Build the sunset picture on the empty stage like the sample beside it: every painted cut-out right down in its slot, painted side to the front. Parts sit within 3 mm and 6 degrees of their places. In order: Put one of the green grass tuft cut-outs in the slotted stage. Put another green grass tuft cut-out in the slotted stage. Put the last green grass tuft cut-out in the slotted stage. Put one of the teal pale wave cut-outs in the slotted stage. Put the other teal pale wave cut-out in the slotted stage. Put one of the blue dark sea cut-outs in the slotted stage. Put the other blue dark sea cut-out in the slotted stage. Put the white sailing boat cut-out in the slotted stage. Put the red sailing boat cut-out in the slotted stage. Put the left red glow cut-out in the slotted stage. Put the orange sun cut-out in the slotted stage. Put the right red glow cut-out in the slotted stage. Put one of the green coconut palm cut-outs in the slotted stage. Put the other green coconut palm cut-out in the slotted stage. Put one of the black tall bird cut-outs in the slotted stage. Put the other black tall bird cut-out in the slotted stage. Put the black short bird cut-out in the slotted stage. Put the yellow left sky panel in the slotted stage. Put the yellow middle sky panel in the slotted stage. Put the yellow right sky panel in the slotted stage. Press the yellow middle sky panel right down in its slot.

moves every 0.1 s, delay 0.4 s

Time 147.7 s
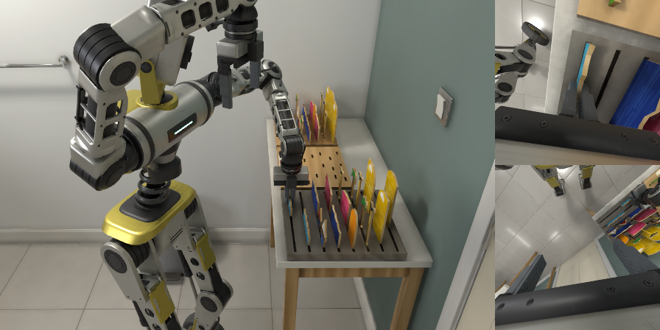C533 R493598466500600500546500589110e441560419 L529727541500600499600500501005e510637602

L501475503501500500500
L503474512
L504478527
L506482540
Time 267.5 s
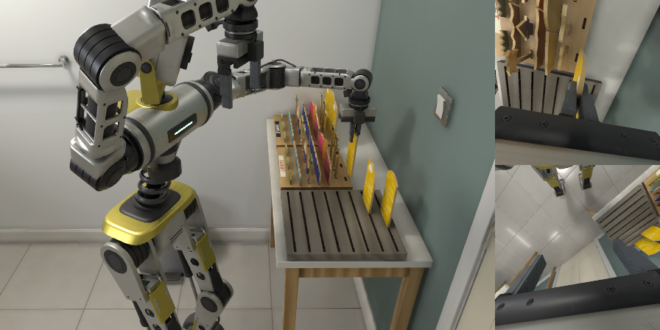C533 R493598466500600500546500589110e441560419 L585687578500600500600500501005e515635598

L499503552
L499506543
L500509532
L500510520
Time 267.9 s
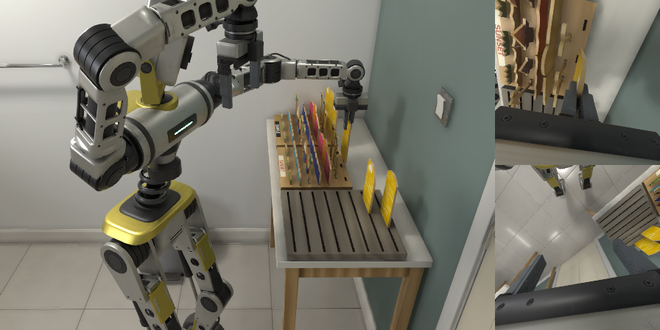C533 R493598466500600500546500589110e441560419 L584688602500600499600500501005e512632602

L500510510
L500506504
hold
hold
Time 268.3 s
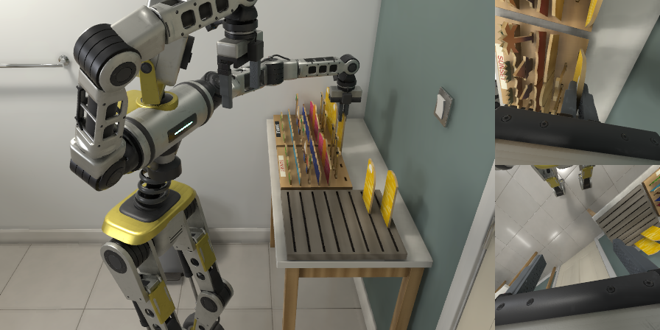C533 R493598466500600500546500589110e441560419 L583690621500600499600500501005e514634600

L500500499
L500501500
L500503500
L501505499
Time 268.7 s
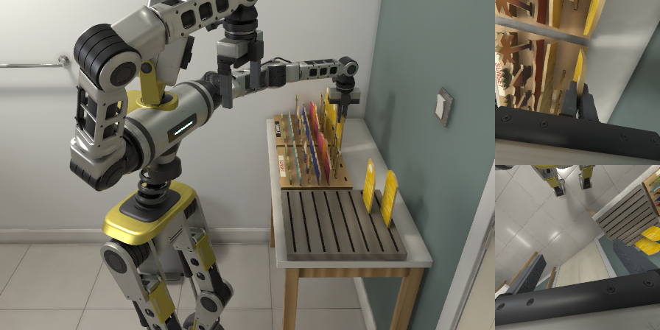C533 R493598466500600500546500589110e441560419 L583693624500600500600500501005e515635598

L500505500
L500505500
L500506500
L500506500
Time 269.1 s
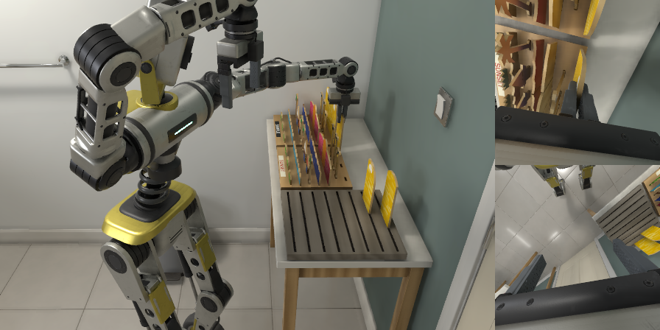C533 R493598466500600500546500589110e441560419 L583693624500600500600500501005e516635598

L500505500
L500505500
hold
L500502500500500500510
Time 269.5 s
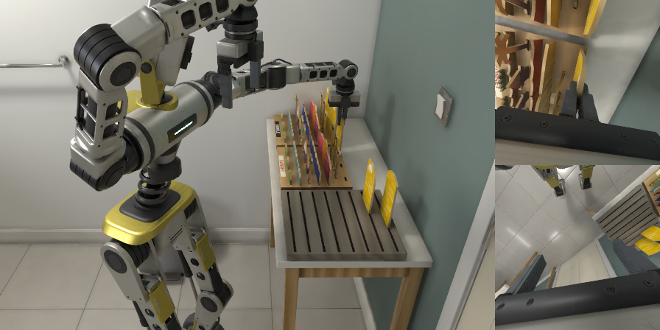C533 R493598466500600500546500589110e441560419 L583696624500600500600500501005e516636598

L500501500500500500506
hold
hold
hold
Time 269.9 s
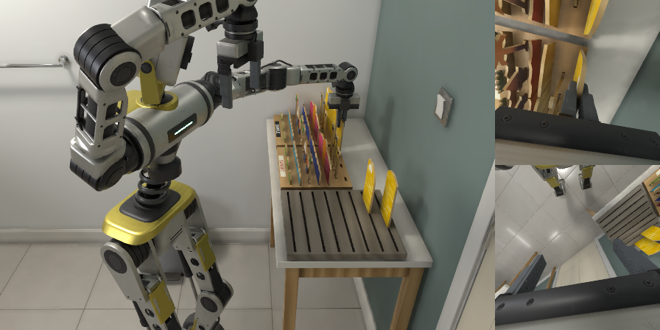C533 R493598466500600500546500589110e441560419 L583698624500600500600500501005e516637597

hold
hold
L500493499500500500508
L500484499
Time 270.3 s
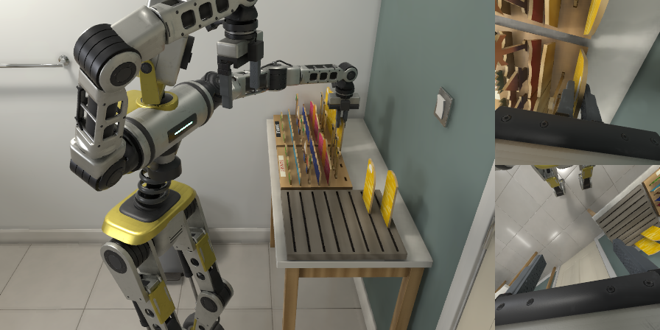C533 R493598466500600500546500589110e441560419 L583698624500600500600500501011e516637597

L501473497
L502467492
L503472481
L505482469
